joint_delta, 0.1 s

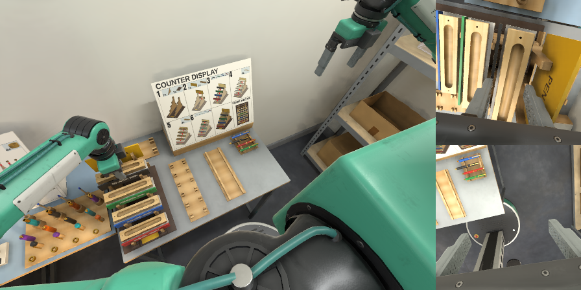R joints 74 53 -53 128 -83 115 -107, 437 -244 1255, 0 0 -100, 0 -100 0, 110. L joints 59 73 -80 108 74 -73 -50, 498 428 983, 4 -1 -100, 100 6 3, 44. Torso joints 805. Base. Camera 120 272 1580, 49 -25 -83, -39 -92 5

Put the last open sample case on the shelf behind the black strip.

L503501502503503496500501 B500500500
